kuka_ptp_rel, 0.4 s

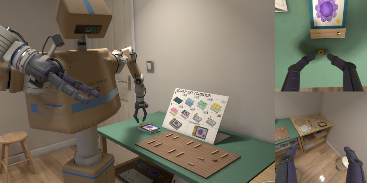R joints 74 124 -39 139 -44 22 -162, 317 -411 482, 80 28 -53, 40 -91 14, 126, tips 0 -74 146, 0 74 147. L joints 54 108 -127 86 -18 14 136, -8 672 44, 0 1 -100, -47 -88 -1, 32, tips 0 24 147, 0 -24 147. Torso joints 583. Base. Camera 629 -859 597, -39 90 -20, 92 39 -3

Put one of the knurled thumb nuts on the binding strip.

L: PTP_REL {A1 1.72, A2 -3.43, A3 -5.14, A4 -3.07, A5 3.63, A6 1.24, A7 2.03}
L: GRIP(32.2)
